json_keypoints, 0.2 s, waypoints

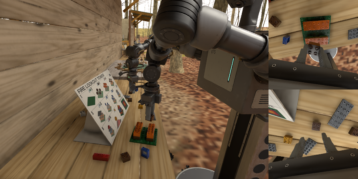R 499 -417 852, 0 0 -100, 30 -95 0, 50. L 439 21 888, 0 0 -100, -54 -84 0, 31. Base. Camera 557 622 1237, -7 -94 -34, -100 7 1
{"right": {"points": [499.3, -417.0, 972.3, 488.4, -383.7, 852.3, 509.3, -450.0, 852.2]}, "left": {"points": [438.2, 21.7, 1008.0, 425.0, 0.1, 888.1, 452.2, 42.6, 888.0]}, "base": [0.0, 0.0, 0.000]}

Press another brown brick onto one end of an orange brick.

{"right": {"points": [500.7, -472.7, 971.9, 494.3, -438.7, 851.8, 506.5, -507.1, 851.9]}, "left": {"points": [428.8, 3.0, 997.8, 424.5, -6.2, 877.8, 434.0, 11.9, 877.8]}, "base": [0.0, 0.0, 0.001]}
